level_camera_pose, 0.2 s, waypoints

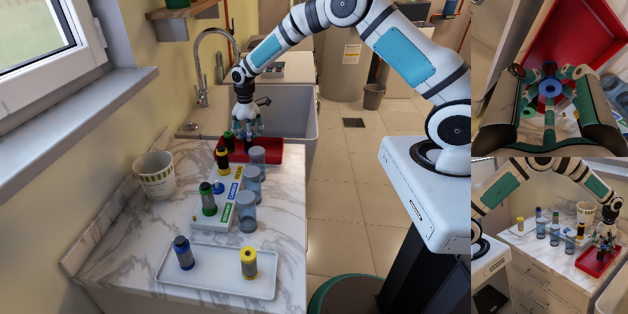R 3 565 921, 0 100 0, -49 0 -87, 38, tips 0 -27 146, 27 -8 146, 17 22 146, -15 21 146, -24 -7 146. Base. Camera 650, -5 59 81, 100 8 0
R501641480500600500451500413038t500500500i500500500m500500500r500500500l500500500 B500500500

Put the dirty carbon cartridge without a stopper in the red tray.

R501639480500600500451500413053t500490500i509497500m505508500r493508500l489496500
